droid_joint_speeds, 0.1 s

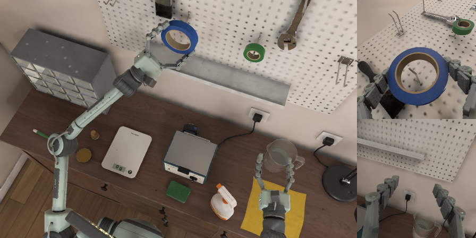R joints 29 135 -13 108 -13 15 -32, 550 -408 439, 97 21 -9, 21 -98 -1, 78. L joints 116 19 -72 58 -136 3 -1, 736 -12 663, 61 -57 55, -6 -72 -69, 107. Torso joints 281. Camera 142 -235 1442, 39 15 -91, 36 -93 0

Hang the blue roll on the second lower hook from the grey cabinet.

[-0.01, 0.00, 0.00, 0.00, 0.00, 0.00, 0.00, 0.33, 0.23, -0.22, -0.66, -0.59, 0.26, -0.49, 0.24, 0.19, 0.000]
